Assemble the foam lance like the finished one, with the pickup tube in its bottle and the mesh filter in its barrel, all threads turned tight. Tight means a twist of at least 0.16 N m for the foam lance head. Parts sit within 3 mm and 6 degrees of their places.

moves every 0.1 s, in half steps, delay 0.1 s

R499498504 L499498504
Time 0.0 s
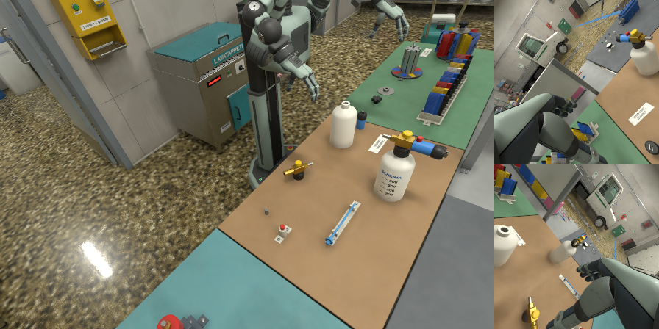C543 R526610439500600500578500437081t513490603i518589604m503590605r489590602e522539510 L605596490501600500422501563081t513510603i518411604m503411605r489410602e585545574

Lm500501500
Li498500500m500516499r500509501
Li496500500m500537488r500536496
R501498502 Li496500500m501546468r502553473
Li497500500m502534464r502543457
Lm501515474r502519463
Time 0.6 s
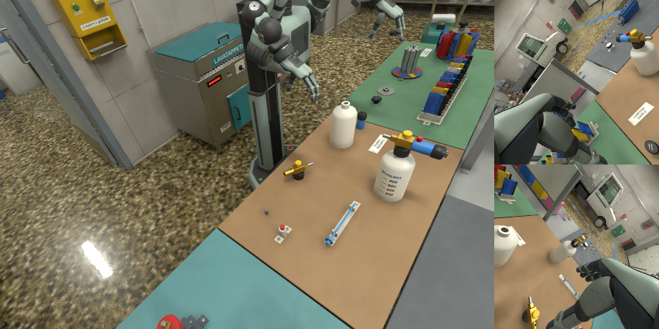C543 R526610439500600500578500437081t513490603i518589604m503590605r489590602e522539510 L605596491501600500422501563062t513510603i514411604m504460577r491464577e584545573

hold
Lm500501494r500501494
Lm500500496r500499496
B500498499
B500494498
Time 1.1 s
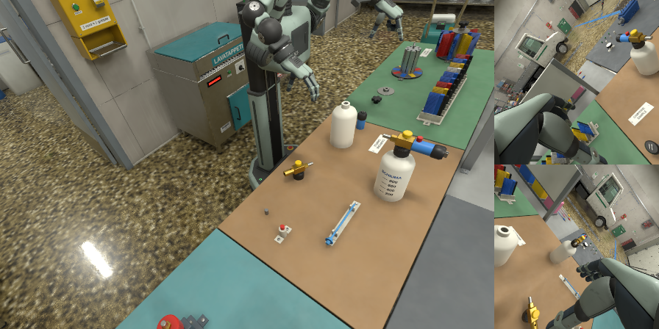C543 R526610439500600500578500437081t513490603i518589604m503590605r489590602e522539509 L605596490501600500423501563061t513511603i513411604m505463563r491466556e584545573

B501489496
B501483494
B501476492
B502470491
B502465489
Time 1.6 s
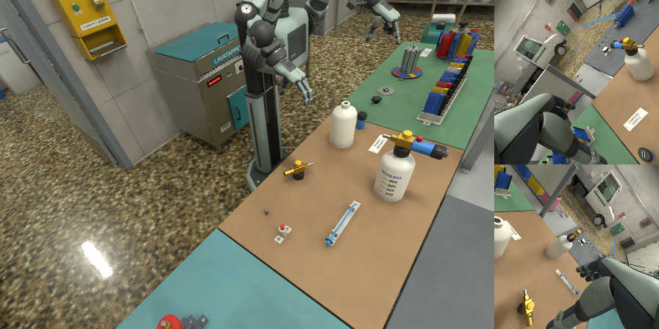C543 R516609431500600500576500435081t513490603i518589604m503590605r489590602e514539501 L597596480501600500424501565061t513511603i513411604m505463563r491466556e578545563

B502461487
B502457485
B502453484
B502449483
B503445481
